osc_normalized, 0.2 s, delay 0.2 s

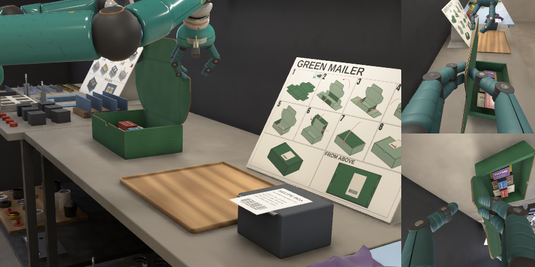R 612 -182 226, 26 48 -84, -89 46 -1, 34, tips 0 -26 146, 12 25 147, -12 25 147. L 617 110 280, 15 -88 -46, -99 -12 -10, 0, tips 0 9 146, 12 -8 147, -12 -8 148. Base. Camera -77 -1351 385, 51 83 -23, 86 -52 1

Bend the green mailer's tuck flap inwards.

[0.000, 0.000, 0.000, 0.000, 0.000, 0.000, 0.47, 0.000, 0.000, 0.000, 0.000, 0.000, 0.000, 0.000, 0.000, 0.000, -0.003, -0.009, 0.005, 0.000, 0.000, 0.000, 1.00, 0.000, -0.017, -0.008, 0.000, 0.016, -0.009, 0.000, 0.015, -0.005, 0.000, 0.000, 0.000]
